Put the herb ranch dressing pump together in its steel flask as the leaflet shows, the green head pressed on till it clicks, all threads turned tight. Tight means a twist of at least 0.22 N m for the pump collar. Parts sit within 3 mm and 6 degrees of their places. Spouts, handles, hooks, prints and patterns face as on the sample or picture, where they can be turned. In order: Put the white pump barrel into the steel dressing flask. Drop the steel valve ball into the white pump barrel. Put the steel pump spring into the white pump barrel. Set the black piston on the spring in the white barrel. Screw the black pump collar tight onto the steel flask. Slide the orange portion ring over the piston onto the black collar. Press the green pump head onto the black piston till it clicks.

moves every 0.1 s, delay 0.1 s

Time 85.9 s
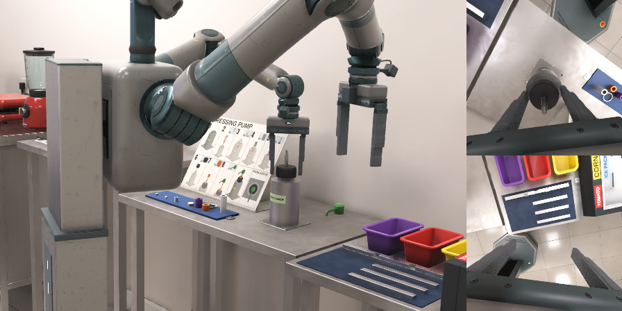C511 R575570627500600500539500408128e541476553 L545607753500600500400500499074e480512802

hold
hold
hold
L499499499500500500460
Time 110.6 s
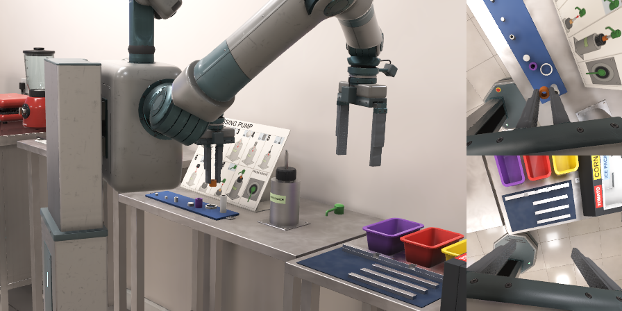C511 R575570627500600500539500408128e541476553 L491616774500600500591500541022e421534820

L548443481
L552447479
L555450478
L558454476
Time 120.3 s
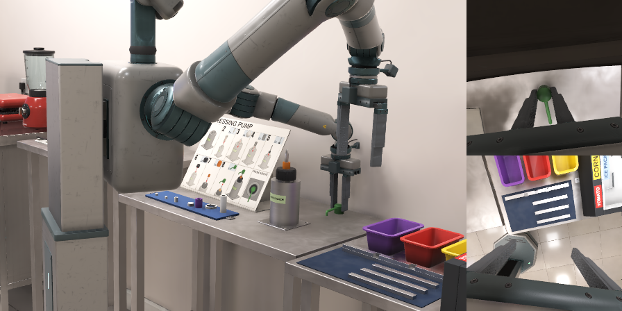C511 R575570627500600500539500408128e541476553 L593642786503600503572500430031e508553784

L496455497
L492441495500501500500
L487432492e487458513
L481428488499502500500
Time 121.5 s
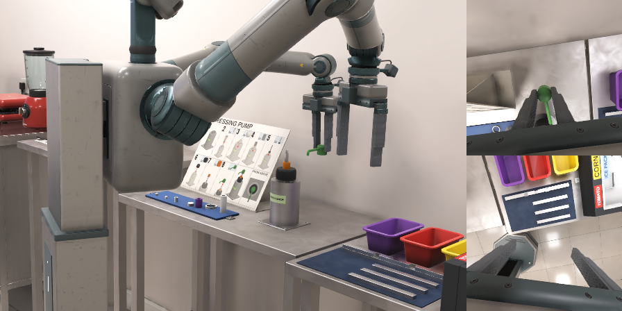C511 R575570627500600500539500408128e541476553 L571588771504600504569500427031e488518799

L444458463499502501500
L443467462
L444477462500502501500
L452493468
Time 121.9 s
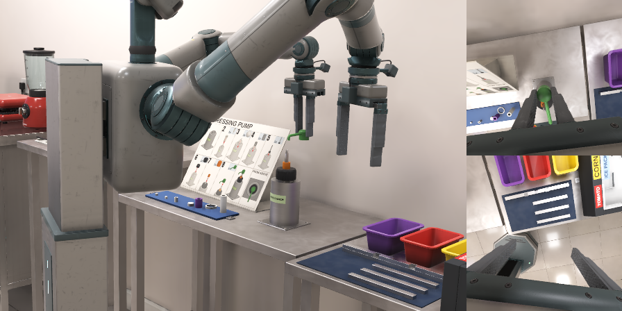C511 R575570627500600500539500408128e541476553 L554577760505600503567500426031e478511802

L463507475e489499506
L476517484e494504505
L487519491
L494514497499500500500
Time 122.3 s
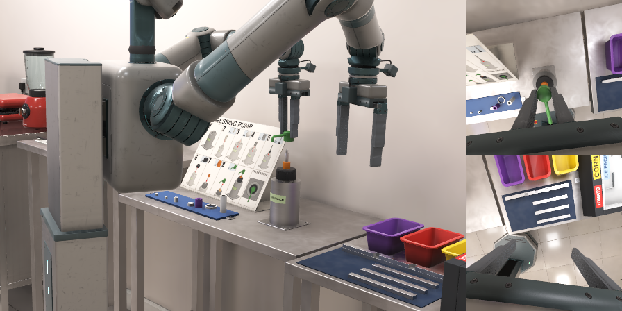C511 R575570627500600500539500408128e541476553 L545580754504600504567500425031e475511804

L497508499
hold
hold
hold
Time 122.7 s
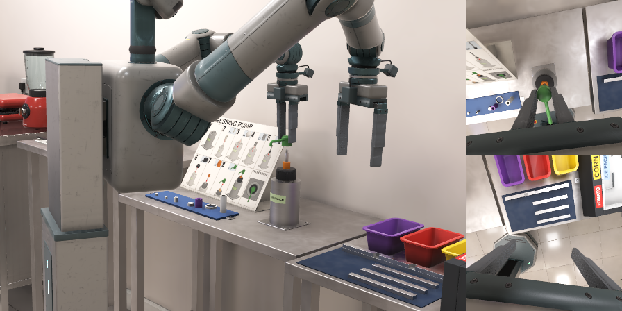C511 R575570627500600500539500408128e541476553 L544582754504600503567499426031e475512804

hold
L500503500
L500506500500501500500
L500509500
L499510500
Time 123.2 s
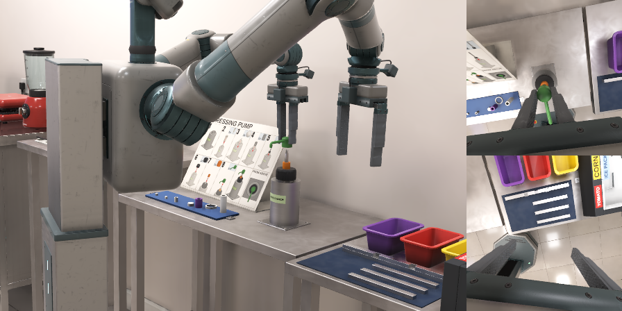C511 R575570627500600500539500408128e541476553 L545584754504600503566500425031e475513805

L499510500500501500500
L499510500
L499511500
L499513500
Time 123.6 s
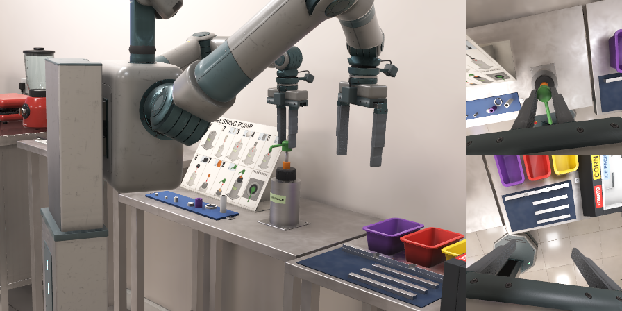C511 R575570627500600500539500408128e541476553 L545586754504600503566500425031e476515805

L499514500
L499515500
L499514500
hold
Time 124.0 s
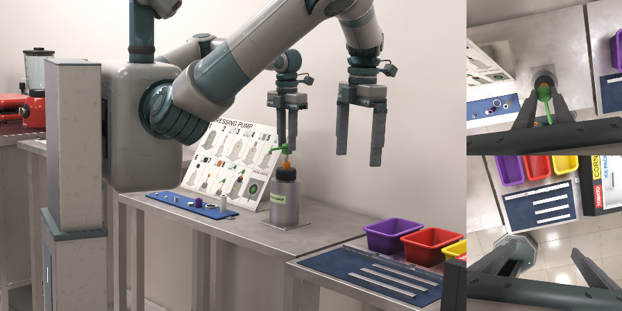C511 R575570627500600500539500408128e541476553 L545588753504600503566500425031e476516805

L499508500
L499506500
L499503500
L499501500
hold
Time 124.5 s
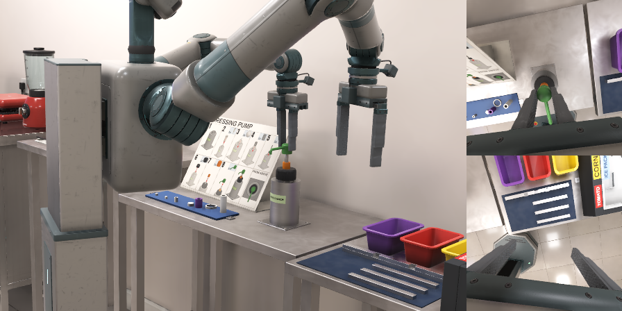C511 R575570627500600500539500408128e541476553 L545588753504600503566500425031e476516805

hold
hold
L498501499500500500534
hold
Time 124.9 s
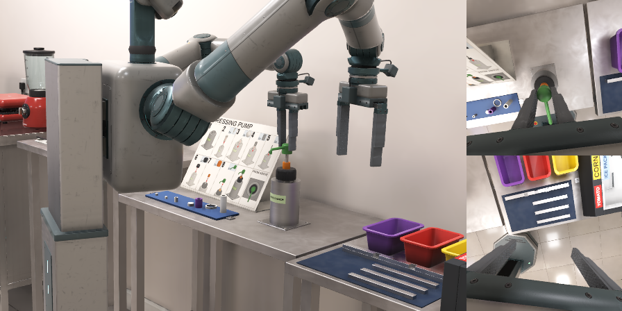C511 R575570627500600500539500408128e541476553 L545588753504600503566500425040e476516805

L499500500
hold
L499496500
L499492500
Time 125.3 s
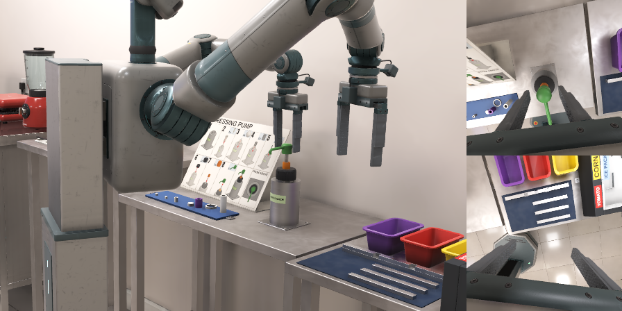C511 R575570627500600500539500408128e541476553 L545588754504600503566500425065e476516805

L499484500
L499474499e498486497
L499465499e498481495
L498459499
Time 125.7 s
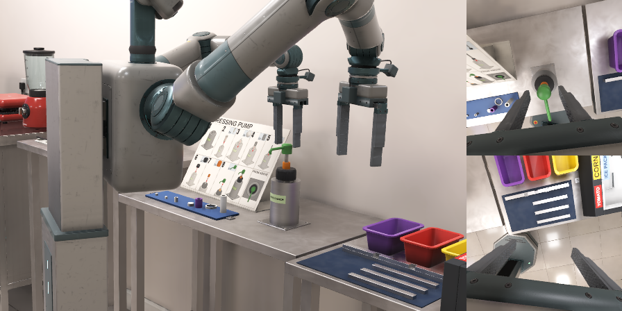C511 R575570627500600500539500408128e541476553 L545582753504600503566500425065e475513804

L498461500
L498469500
L499480500
L499489500
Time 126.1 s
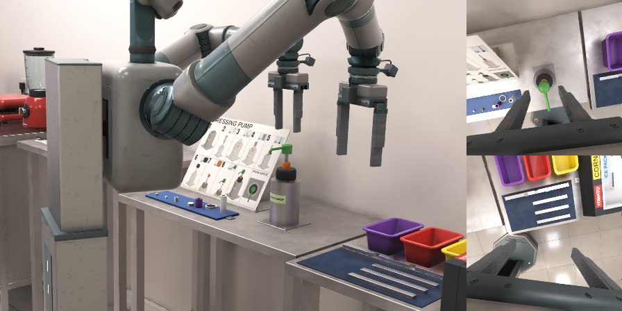C511 R575570627500600500539500408128e541476553 L545572753504600503566500425065e474508803

hold
hold
hold
hold
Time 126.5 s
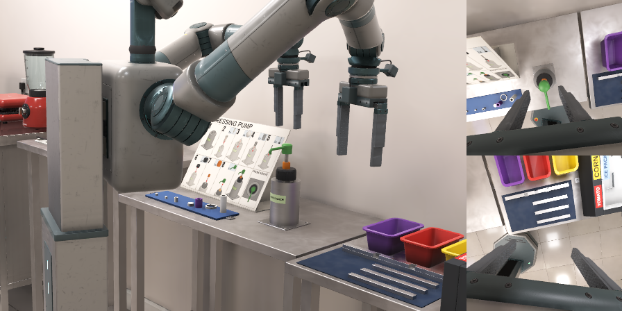C511 R575570627500600500539500408128e541476553 L545571753504600503566500425065e474507803

hold
hold
hold
hold
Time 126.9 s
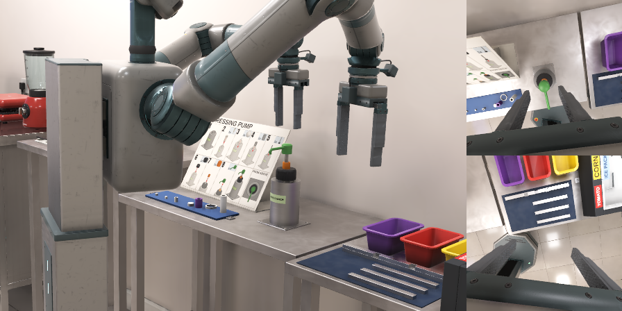C511 R575570627500600500539500408128e541476553 L545571753504600503566500425065e474507803

hold
hold
hold
hold
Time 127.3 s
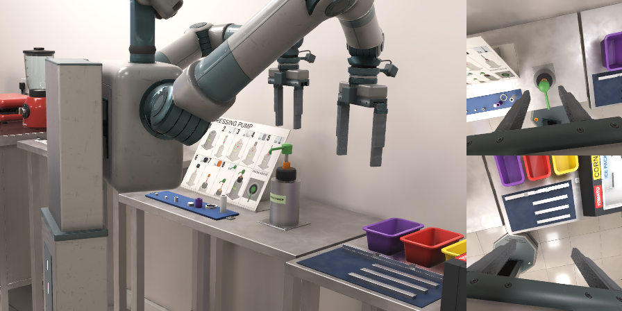C511 R575570627500600500539500408128e541476553 L545571753504600503566500425065e474507803

done
